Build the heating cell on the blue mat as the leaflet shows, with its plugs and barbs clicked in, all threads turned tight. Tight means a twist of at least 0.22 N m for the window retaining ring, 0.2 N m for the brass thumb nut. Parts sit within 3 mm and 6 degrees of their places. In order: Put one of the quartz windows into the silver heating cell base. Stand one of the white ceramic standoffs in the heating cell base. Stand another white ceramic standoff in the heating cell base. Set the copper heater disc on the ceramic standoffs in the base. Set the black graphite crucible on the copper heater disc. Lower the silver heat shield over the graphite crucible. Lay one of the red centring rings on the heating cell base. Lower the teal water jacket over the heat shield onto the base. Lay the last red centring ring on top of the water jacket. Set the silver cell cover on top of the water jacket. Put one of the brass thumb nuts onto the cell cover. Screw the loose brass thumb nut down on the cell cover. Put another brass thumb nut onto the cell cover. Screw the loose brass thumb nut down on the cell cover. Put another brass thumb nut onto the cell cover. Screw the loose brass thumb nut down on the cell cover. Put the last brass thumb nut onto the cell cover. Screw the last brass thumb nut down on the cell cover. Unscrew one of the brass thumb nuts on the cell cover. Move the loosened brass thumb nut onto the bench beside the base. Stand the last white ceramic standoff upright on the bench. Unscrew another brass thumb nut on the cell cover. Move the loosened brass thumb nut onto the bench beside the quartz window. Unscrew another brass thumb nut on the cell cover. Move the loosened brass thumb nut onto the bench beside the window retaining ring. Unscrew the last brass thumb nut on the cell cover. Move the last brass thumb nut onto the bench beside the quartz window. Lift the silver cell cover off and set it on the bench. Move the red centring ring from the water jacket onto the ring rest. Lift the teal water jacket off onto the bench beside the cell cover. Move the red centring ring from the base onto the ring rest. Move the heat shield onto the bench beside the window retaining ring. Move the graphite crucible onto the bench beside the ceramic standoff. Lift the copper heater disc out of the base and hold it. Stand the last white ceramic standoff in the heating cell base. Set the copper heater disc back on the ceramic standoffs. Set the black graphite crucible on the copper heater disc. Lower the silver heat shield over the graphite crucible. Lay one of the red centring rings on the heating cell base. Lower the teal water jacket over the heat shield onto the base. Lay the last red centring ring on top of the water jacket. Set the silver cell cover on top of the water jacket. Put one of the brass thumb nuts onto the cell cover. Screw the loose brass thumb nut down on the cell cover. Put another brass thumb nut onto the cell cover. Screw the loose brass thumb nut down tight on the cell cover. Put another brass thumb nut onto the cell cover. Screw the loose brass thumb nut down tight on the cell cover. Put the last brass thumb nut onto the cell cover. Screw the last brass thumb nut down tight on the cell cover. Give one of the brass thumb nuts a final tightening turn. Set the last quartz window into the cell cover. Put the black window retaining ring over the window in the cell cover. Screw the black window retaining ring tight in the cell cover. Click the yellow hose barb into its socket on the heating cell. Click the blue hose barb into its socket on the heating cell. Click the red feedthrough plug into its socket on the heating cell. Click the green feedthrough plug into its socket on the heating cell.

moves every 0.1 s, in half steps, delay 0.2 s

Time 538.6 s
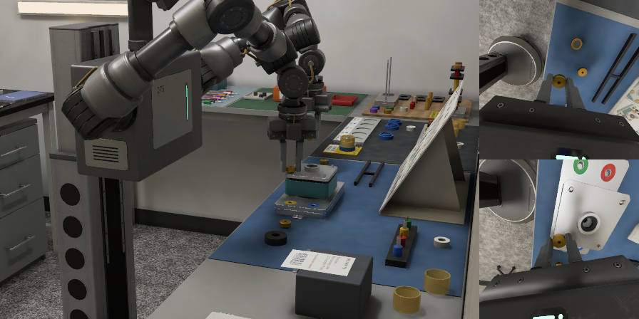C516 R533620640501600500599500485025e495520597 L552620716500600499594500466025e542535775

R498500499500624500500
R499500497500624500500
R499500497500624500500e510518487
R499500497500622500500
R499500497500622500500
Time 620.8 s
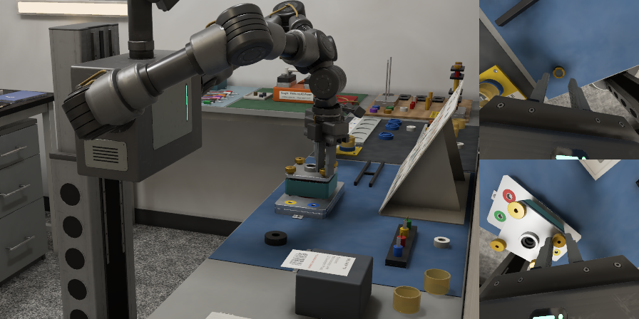C516 R552620633500600500536500407025e504535595 L563633729500600500414500450038e541541782

R501500498500614500500e501500503
R501500498498612499500e500500504
R501500498498614499500e500500504
R501500498498614499500e500498504
R501500498500614500500e500496504
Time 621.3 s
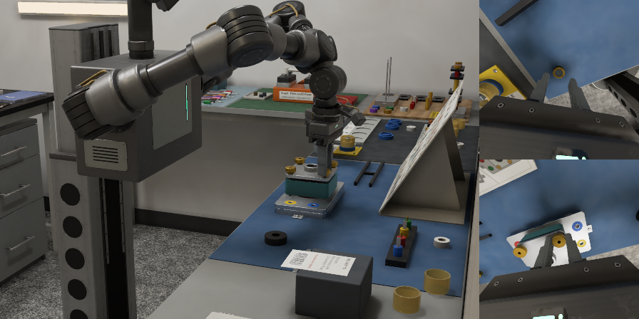C516 R552620633500600499438499421025e504535595 L563633729500600500414500450038e541542782

R501500498500614500500e498494504
R501498498498614499500
R499498497497612501500e500502500
R499498497500614500500e500498500
R499498497500614500500e498496499
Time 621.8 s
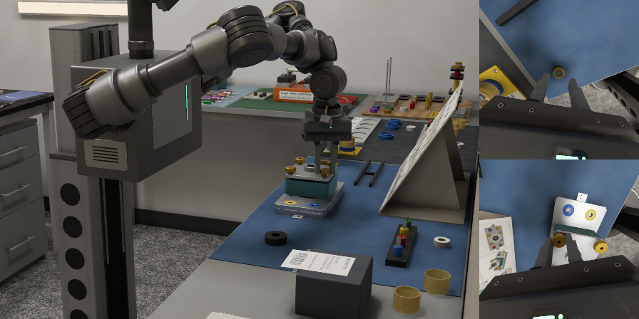C516 R552620633499600500401499513025e504536595 L563633729500600500414500450038e541541782

R499498497500614500500e499498502
R499498497498614499500e500502500
R499498497500612500500e501500498
R499498497500606500500
R499498497500570500500e502502501
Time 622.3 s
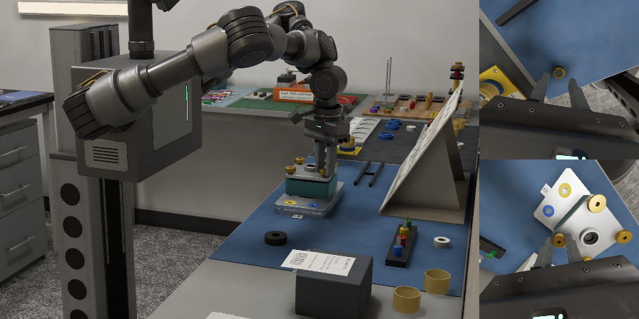C516 R552620633500600500461500592025e504536595 L563633729500600500414500450038e541542782

R499498497499530502510
hold
R498498499500490500500
R498500499500446500500
R500500500500402500500
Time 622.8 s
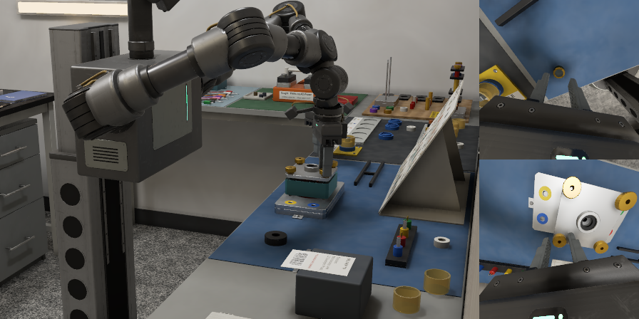C516 R552620632499600500490500599035e504536595 L563633729500600500414500450038e541542782

R500500500500380500500
R500500500500376500500e487470516
R500500500502376501500
R498500499502378501500
R500500500500378500500e485472520
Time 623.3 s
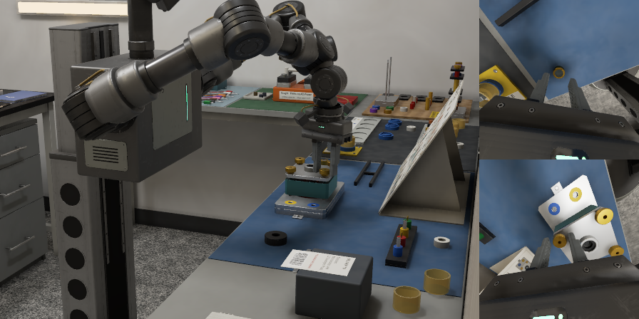C516 R552620632499600500410499544035e502530599 L563633729500600500414500450038e541541781

R500498500501378498500
R500498500502378501500e492486510
R500500500502378501500e499500502
R500500500500376500500e501502498
R500500500500378500500e499500497
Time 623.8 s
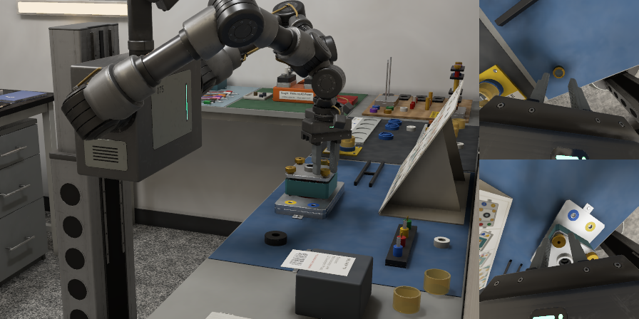C516 R552620632499600500421499438035e500526602 L563633729500600500414500450038e541541782

R500500500500378500500e499500497
R500500500502378501500e498498499
R500500500502378501500e499498497
R500500500500378500500e500500496
R498500499500376500500e499500497
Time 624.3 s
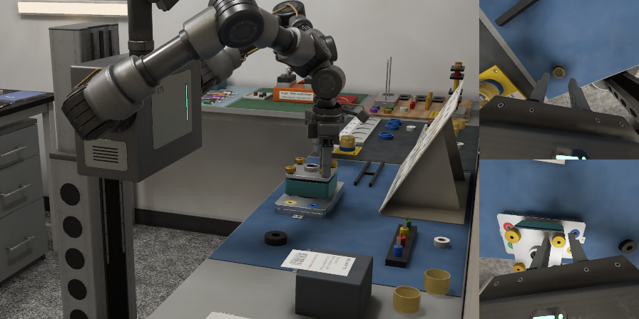C516 R552620632500600500520500402035e500526602 L563633729500600500414500450038e541541782

R498500499502378501500e499500497
R500498500502376501500e498498499
R500498500500378500500e499500497
R500500500500378500500e500500500
R500500500502376501500e500500500
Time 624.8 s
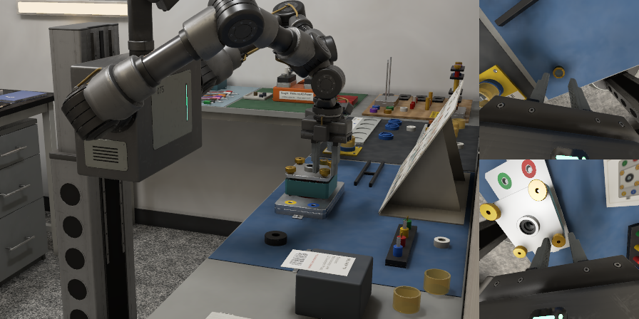C516 R552620632500600500597500475035e500526602 L563633729500600500414500450038e541541782

R500500500502376501500e497498501
R500500500500386500486
R498500499500424500500
R498498499500468500500
hold
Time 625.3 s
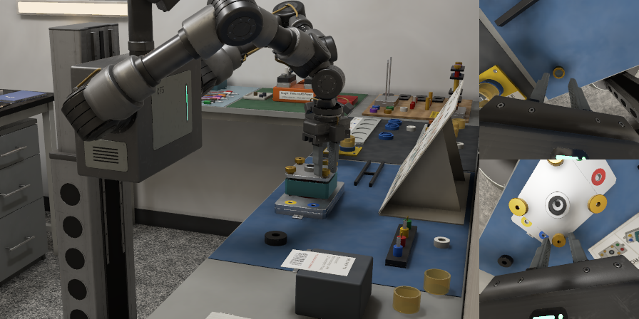C516 R552620633500600500574500567025e499524603 L563633729500600500414500450038e541542782

hold
R501500498500500500496
hold
hold
hold
R501500498500550500500
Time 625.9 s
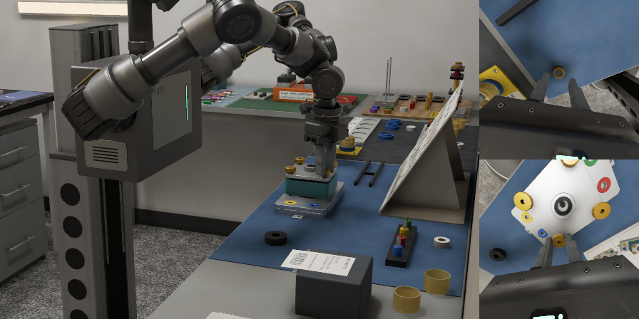C516 R552620633500600500572500570025e499524603 L563633729500600500414500450038e541542782

R501500498500600500500
R501500498500620500500
R501500498498622499500
R501500498498624499500
R501500498500618500500
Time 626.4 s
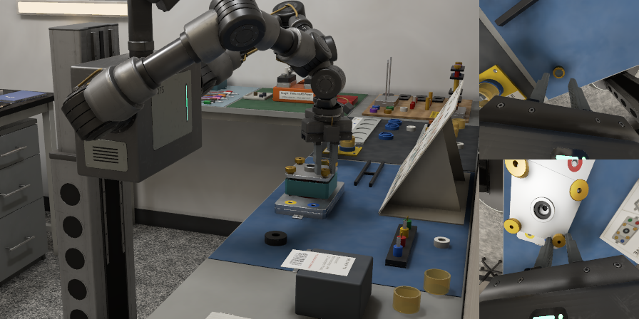C516 R552620633500600500600500498025e501529599 L563633729500600500414500450038e541542782

R501500498500592500500
R501500498498560499500
R501500498498544499500
R501500498500540500500
R501500498501540498500
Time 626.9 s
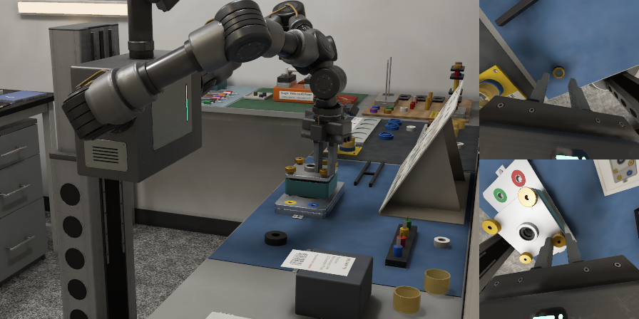C516 R552620633499600500572500431025e503533596 L563633729500600500414500450038e541542782

R501500498499546497500
R501500498498574499500e504506500
R501500498498602499500e504504502
R501500498498618499500e501500503
R501500498498622499500e498496504
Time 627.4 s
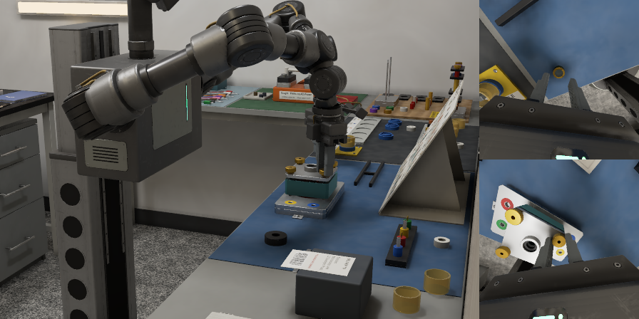C516 R552620633500600500521500402025e504536595 L563633729500600500414500450038e541541782

R501500498498622499500e500498504
R501500498498624499500e500498504
R501500498498624499500e498496506
R501500498497622501500e500502504
R502500496497622501500e501502503
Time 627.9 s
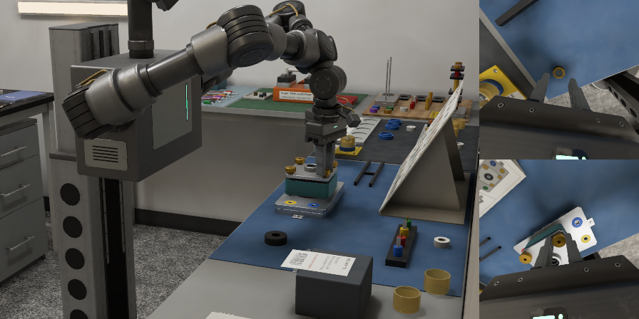C516 R552620633500600500421500438025e504535595 L563633729500600500414500450038e541541782

R501500498500622500500e499498502
R501500498498624499500e500502500
R499500497498622499500e500500500
R499500497500622500500e499494502
R499500497500622500500
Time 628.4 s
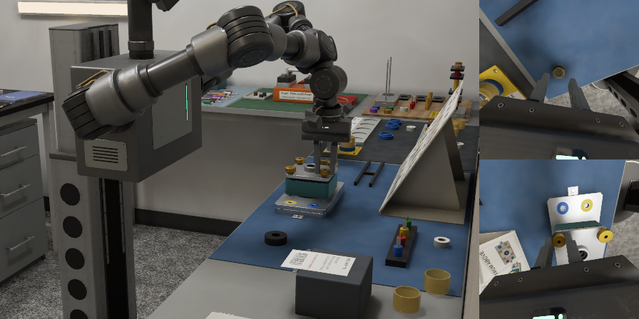C516 R552620633499600500410500543025e504536595 L563633729500600500414500450038e541541782

R499500497500622500500e502504496
R499500497500616500500
R499500497500576500500
R499500497499532502510e501502503
hold
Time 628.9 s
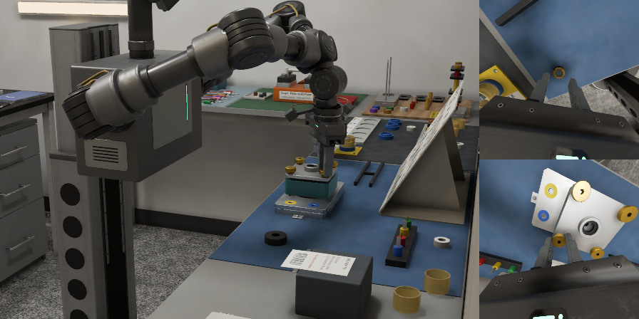C516 R552620633500600500486500599025e505537594 L563633729500600500414500450038e541541782

R499500497500490500500
R500500500500446500500
R500500500500402500500
R499500502500380500500e489472517
R499500502500378500500
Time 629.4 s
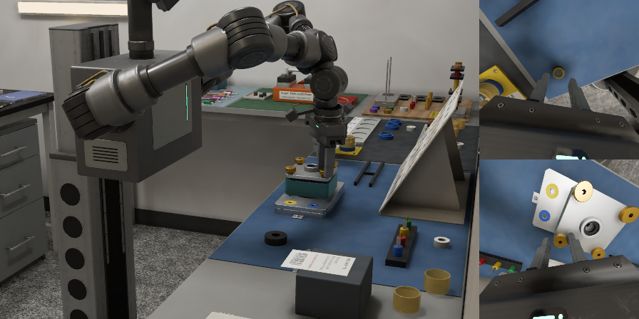C516 R552620632499600500455500589035e504535596 L563633729500600500414500450038e541542781

R498498499500376500500
R498500499502376501500e486472518
R500500500502378501500
R500500500500376500500
R500498500500376500500e494486510
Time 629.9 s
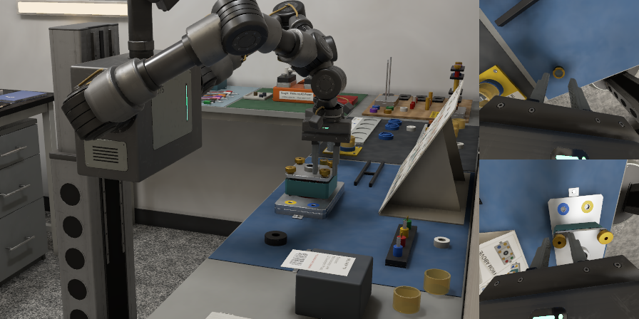C516 R552620632499600499400499499035e501528601 L563633729500600500414500450038e541542781

R500498500502376501500e497496501
R500500500502376501500e500500496
R501502498502378501500e500502496
R500500500500378500500e498498499
R500500500501378498500e498498499
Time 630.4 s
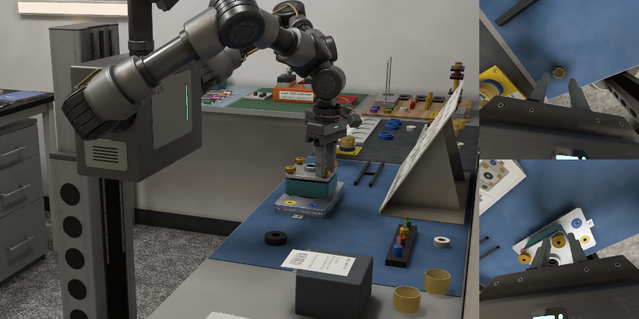C516 R552620632499600499458499409035e500526602 L563633729500600500414500450038e541541782

R500498500500378500500e499500497
R498500499502378501500e499500497
R500500500502376501500e497496501
R500500500500376500500e500498500
R499498502500378500500e501502498
